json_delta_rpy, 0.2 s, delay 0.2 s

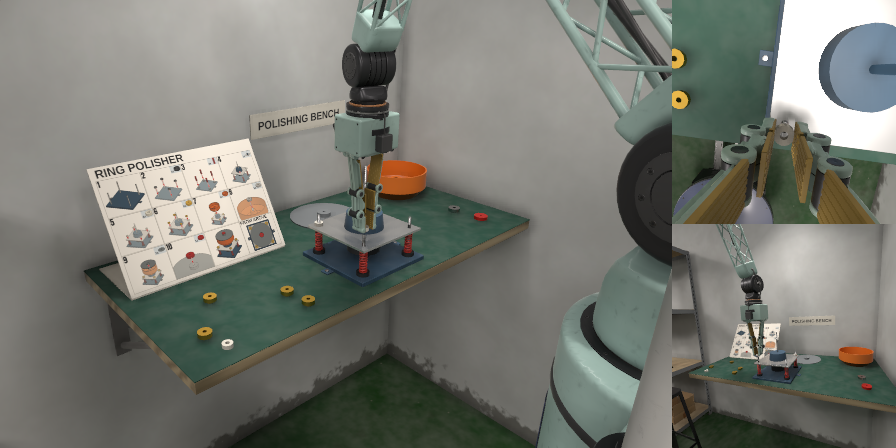R 710 -200 153, 0 0 -100, 0 -100 0, 19. Base. Camera -85 608 625, 68 -62 -39, -67 -74 1

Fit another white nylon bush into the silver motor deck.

{"arm": {"position": {"x": -0.2, "y": 0.0, "z": -9.1}, "grip": 0.05}}
